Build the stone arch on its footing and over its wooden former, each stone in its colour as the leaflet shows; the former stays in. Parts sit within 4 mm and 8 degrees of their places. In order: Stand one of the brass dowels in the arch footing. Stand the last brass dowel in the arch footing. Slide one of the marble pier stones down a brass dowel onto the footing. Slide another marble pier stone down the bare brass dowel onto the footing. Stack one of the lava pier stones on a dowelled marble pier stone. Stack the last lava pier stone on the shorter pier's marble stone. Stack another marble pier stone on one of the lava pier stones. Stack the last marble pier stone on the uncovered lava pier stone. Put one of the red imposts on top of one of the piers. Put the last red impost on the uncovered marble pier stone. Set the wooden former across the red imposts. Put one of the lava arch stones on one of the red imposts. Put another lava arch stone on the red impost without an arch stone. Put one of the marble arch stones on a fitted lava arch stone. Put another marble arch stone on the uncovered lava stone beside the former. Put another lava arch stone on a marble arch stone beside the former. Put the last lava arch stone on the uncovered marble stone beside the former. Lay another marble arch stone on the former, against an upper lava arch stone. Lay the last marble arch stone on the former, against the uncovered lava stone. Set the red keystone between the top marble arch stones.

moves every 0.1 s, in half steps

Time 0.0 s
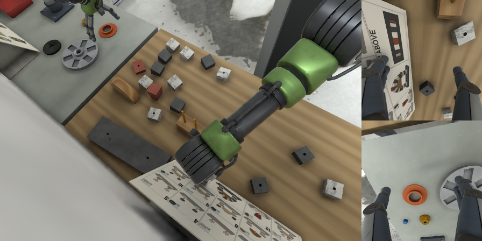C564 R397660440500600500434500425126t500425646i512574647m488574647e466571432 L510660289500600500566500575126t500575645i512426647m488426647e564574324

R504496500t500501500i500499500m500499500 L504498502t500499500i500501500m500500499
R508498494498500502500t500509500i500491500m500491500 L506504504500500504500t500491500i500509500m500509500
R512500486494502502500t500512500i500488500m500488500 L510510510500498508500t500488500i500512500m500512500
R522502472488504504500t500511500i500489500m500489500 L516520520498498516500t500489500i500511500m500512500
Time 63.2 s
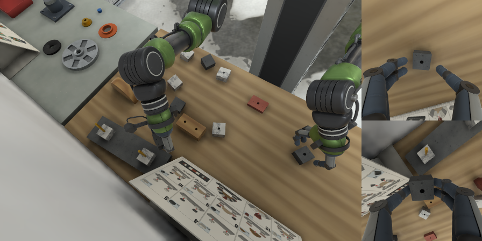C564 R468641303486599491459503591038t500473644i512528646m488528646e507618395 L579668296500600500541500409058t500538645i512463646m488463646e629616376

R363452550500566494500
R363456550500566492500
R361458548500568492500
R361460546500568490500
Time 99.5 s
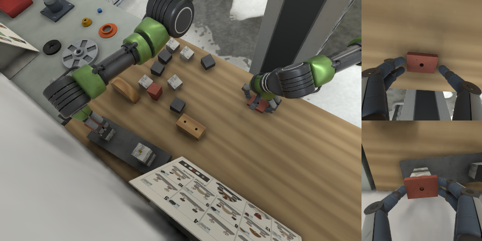C564 R411652321501600499586499448058t500462645i512537646m488538646e483601377 L551677345508599510421500562064t500541646i512460646m488460647e639615364

Rt500506499i500495499m500495499 L502524500t500497500i500502500m500502500
Rt500499500i500501500m500501500 Lt500491499i500507500m500506499
Rt500498500i500502500m500502500 Lt500482496i500514498m500513498
Rt500497500i500503500m500503500 Lt500476494i500519497m500518497
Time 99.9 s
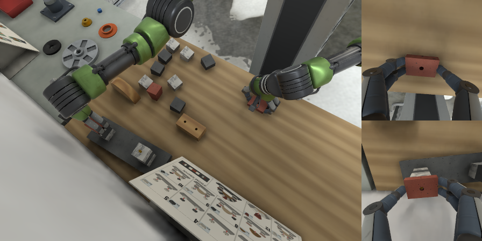C564 R411652321501600499586499448063t500460645i512540646m488540646e483601377 L551679345508599509421501561059t500537645i512462646m488461647e639615364

Rt500496500i500504500m500504500 Lt500478495
Rt500491500i500508500m500508500 Lt500477494i500522496m500520496
Rt500493500i500506500m500506500
Lt500478495
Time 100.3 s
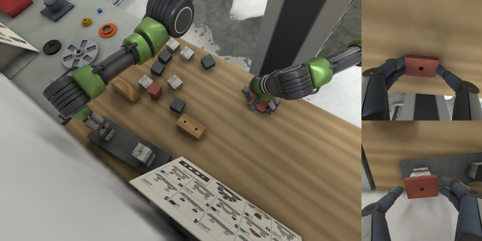C564 R411652320501600499586499448077t500452645i512546646m488546646e483601377 L551679345508599509421501561058t500537645i512462646m488462647e639615364

hold
L500502502502502502500
hold
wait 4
R500470506494510502500 L500476502
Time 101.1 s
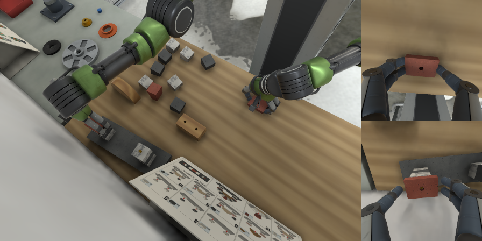C564 R411652321501600499586499448078t500452645i512547646m488547646e483601377 L551679345508599509421501562058t500537645i512462646m488462647e639615364

R500442512486524502500 L492450496
R498434522474546504500 L464428482500498500500
R500446528464562504500t500505500i500495500m500495500 L428422465
R500464532460572507500t500513500i500488500m500487500 L397430451500496500500
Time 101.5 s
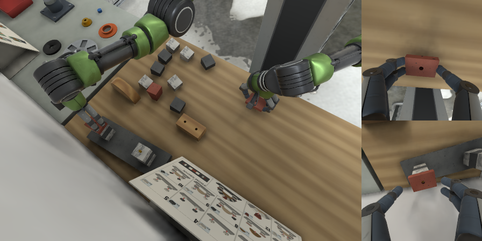C564 R411643323497599487572493432076t500452645i512546646m488546646e483603380 L546670342507599509421500561058t500537645i512462646m488462647e634617362

R498476534458576507500t500502500i500499500m500499500 L379440442500496500500
R498488532458576507500t500508500i500495500m500494500 L371450438500494500500
R500496532458578505500t500503500i500497500 L367456436
R504504530458578505500t500505500i500495500m500495500 L367460436500494500500
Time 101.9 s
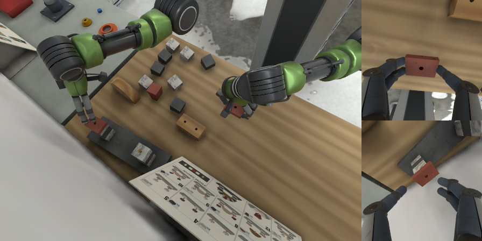C564 R410640327483593467537475411060t500462645i512539647m488538646e486609388 L524661332507599510419500559058t500537645i512462646m488462647e611623352

R506510530460578505500t500503500i500495500m500496500 L369462436500494502500
R506516530460578505500t500508499i500494499m500494499 L369464436500494502500
R506518530460578503500t500502500i500498500m500498500 L367464436500494502500
R506520530460580503500t500506500i500495500m500495500 L367464436
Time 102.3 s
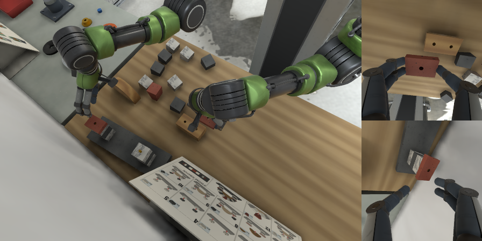C564 R410642332463583458496453412049t500467645i512533646m488533646e492614395 L502655321507599510417500557058t500537645i512462646m488462647e588621341

R506520530462580500500t500498501i500501501m500501501 L367462436500494502500
R508518530462580500500 L367464436500494502500
R508514532462580498500i500502500 L369464436500494502500
R510512534464580498500t500498500m500501500 L369466436
